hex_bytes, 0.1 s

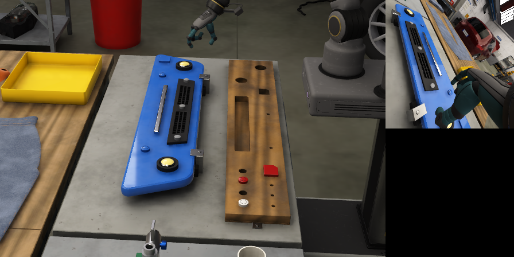R 40 819 1944, -1 100 0, -90 -1 -45, 40, tips 13 3 97, 13 75 98, 5 37 63. Base. Camera 969, 1 50 86, 100 -2 0

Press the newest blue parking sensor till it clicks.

8127E57EF800800800819800800800800800800800800800800800800
